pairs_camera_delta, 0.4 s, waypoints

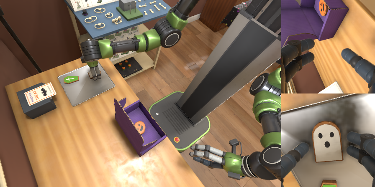R -255 -115 836, -11 51 86, 45 79 -41, 56, tips 0 -37 145, 12 35 146, -12 35 146. L 200 224 546, -83 -2 56, 39 69 61, 40, tips 0 29 146, 12 -28 147, -12 -28 147. Base. Camera 1486, 11 -50 -86

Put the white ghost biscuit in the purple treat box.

R: position x=+0 y=+0 z=+1 grip=-10 thumb thumb_x=+0 thumb_y=+5 thumb_z=+0 index index_x=+0 index_y=-5 index_z=+0 middle middle_x=+0 middle_y=-5 middle_z=+0 | L: position x=+0 y=+0 z=+0 rotation rx=+0.0 ry=+0.5 rz=+0.5 grip=-1 thumb thumb_x=+0 thumb_y=+0 thumb_z=+0 index index_x=+0 index_y=+0 index_z=+0 middle middle_x=+0 middle_y=+0 middle_z=+0 | base forward=+0 left=+0 turn_left=+0.0
